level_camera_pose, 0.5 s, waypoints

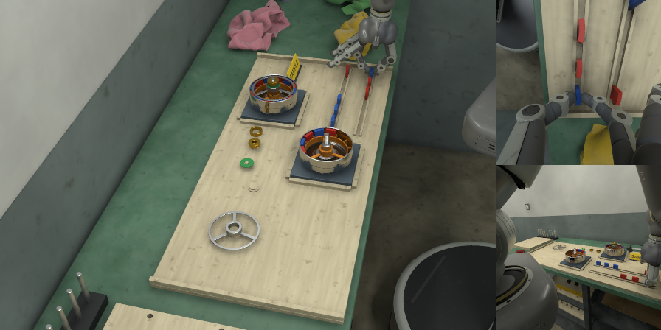R 318 1123 1664, -6 100 2, -96 -6 27, 7, tips 0 -16 176, 30 122 159, 0 14 179, -30 123 158. Camera 1174, -4 67 74, 100 6 0
R579781666494600502404494527007t500500500i500500500m500500500r500500500

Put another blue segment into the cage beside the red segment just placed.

R579776666494600502404494527000t500525488i500490508m500464479r500489509
